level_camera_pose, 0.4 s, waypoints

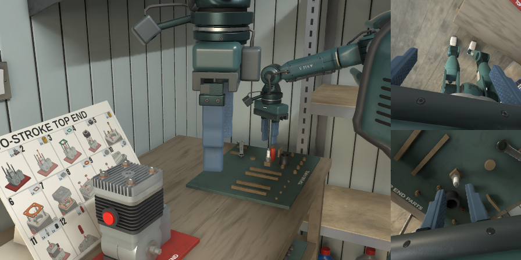R 238 413 1256, 0 100 1, -55 0 84, 30. L 28 157 465, 0 100 0, 17 0 99, 110. Base. Camera 516, 0 29 96, 100 0 0
R560603564500600501445500584030 L507539366500600500517500599110 B500500500

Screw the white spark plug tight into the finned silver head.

R560619564500600500445500583030
